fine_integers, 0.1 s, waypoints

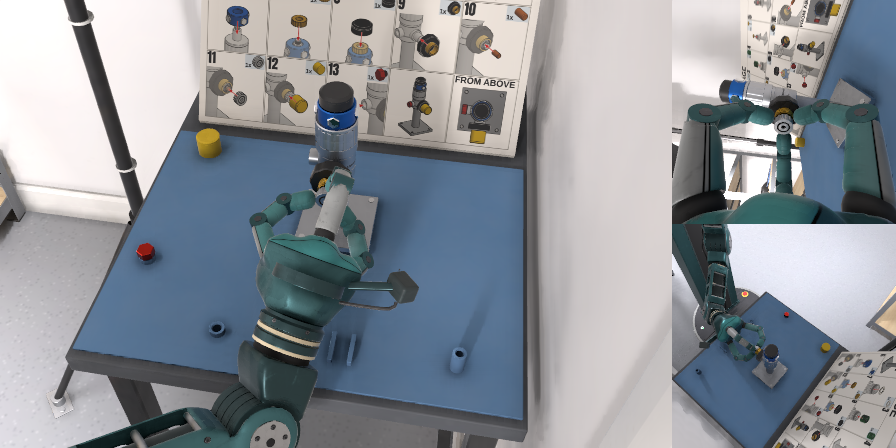R 507 -230 101, 100 5 0, -1 33 -94, 26, tips 0 -21 135, 18 11 135, -19 11 135. Base. Camera 14 -358 613, 65 16 -74, 23 -97 -1
50659,-23016,10080,-9848,13204,-9256,2604,0,-2133,13477,1830,1056,13500,-1862,1075,13544,0,0,0

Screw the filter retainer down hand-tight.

50745,-22979,9998,-15815,8714,-15353,2662,0,-2233,13577,1930,1056,13600,-1916,1033,13547,-8,-1,2
